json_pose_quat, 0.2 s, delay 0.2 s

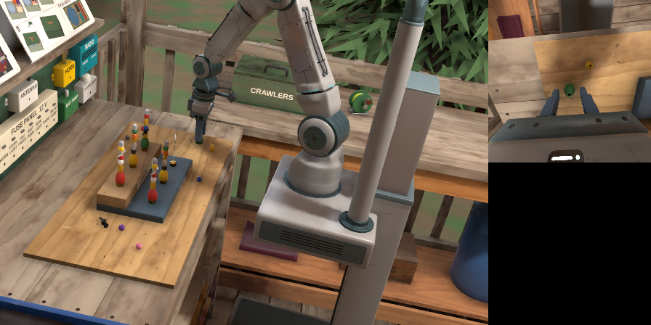R 435 -133 43, -1 0 -100, -9 100 0, 40. Base. Camera 0 1448 865, 16 -86 -48, -96 -25 14
{"arm": {"position": [0.435, -0.133, 0.043], "rotation": [0.003, 0.046, -0.999, -0.001], "gripper": 0.040}, "base": [0.000, 0.000, 0.000]}

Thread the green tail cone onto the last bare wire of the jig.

{"arm": {"position": [0.435, -0.133, 0.031], "rotation": [0.002, 0.046, -0.999, 0.000]}}
